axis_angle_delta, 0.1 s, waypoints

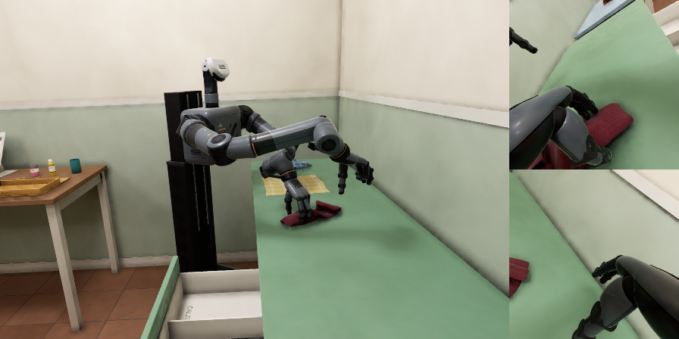R 746 -220 978, 9 12 -99, 59 80 15, 92, tips 17 -7 124, 29 101 125, 6 101 125, -13 41 66. L 531 -194 826, -1 1 -100, -88 48 1, 62, tips 17 -8 124, 27 -86 125, 6 -86 124, -13 -40 66. Base. Camera 947 -1328 1338, -44 86 -26, 89 45 -4

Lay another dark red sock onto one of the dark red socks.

right position: 0.0 0.0 0.0; rotation: 0.40 0.08 0.91 0.5; gripper: 9.2; thumb: 0.0 0.0 0.0; index: 0.0 0.0 0.0; middle: 0.0 0.0 0.0; ring: 0.0 0.0 -0.1
left position: 0.0 0.0 -0.9; gripper: 6.2; thumb: 0.0 0.0 0.0; index: 0.0 0.1 0.0; middle: 0.0 0.1 0.0; ring: 0.0 0.0 0.0
base: 0.0 0.0 0.0
